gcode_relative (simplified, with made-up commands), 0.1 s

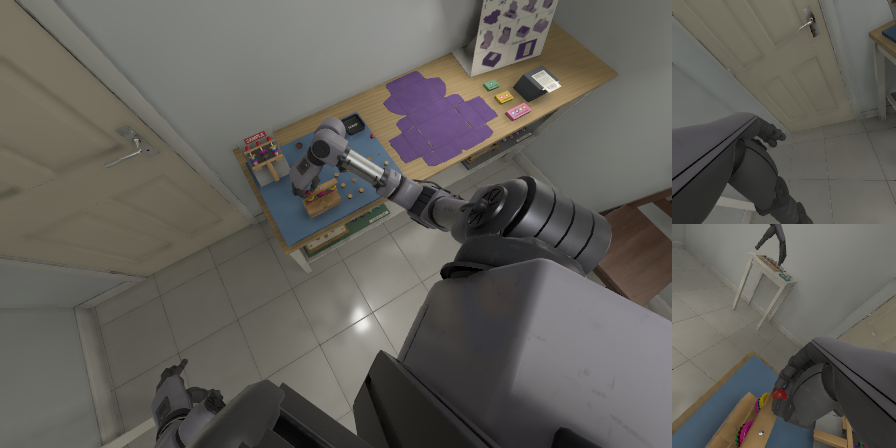R 447 -300 986, -1 0 -100, 41 91 0, 10, tips 14 33 124, 21 58 125, 5 59 125, -12 43 56, -28 40 51. L 390 290 1015, 0 0 -100, -100 0 0, 96, tips 15 12 123, 26 -105 124, 5 -106 125, -16 -106 122, -40 -102 103. Base. Camera 187 -45 1710, 16 -27 -95, -86 -51 0

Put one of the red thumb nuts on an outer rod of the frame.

T1 G91 G1 X0.3 Y0.2 Z-0.4 A-0.1 B0.1 C-10.3 S0.0
T1 M100 (index) 0.0 0.9 1.0
